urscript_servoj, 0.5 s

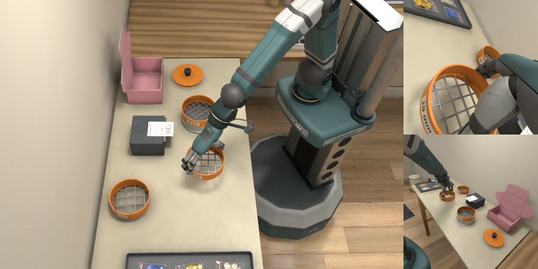R joints -15 9 120 13 0, 542 144 886, 0 0 -100, 97 26 0, 96, tips 15 -22 117, 21 113 120, 4 111 122. Torso joints 478. Base. Camera 824 740 1904, -25 -54 -80, -92 40 1
servoj([-0.2592, 0.1606, 2.0981, 0.2356, 0.0013])
rq_move(0)
set_thumb([0.015, -0.022, 0.117])
set_index([0.021, 0.113, 0.120])
set_middle([0.004, 0.111, 0.122])
set_torso([0.478])
set_base([0.000, 0.000, 0.0000])

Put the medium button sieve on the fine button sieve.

servoj([-0.0789, -0.0421, 2.1997, 0.3332, -0.0023])
set_thumb([0.014, -0.017, 0.119])
set_index([0.020, 0.099, 0.125])
set_middle([0.004, 0.105, 0.124])
set_base([0.000, 0.000, -0.0001])
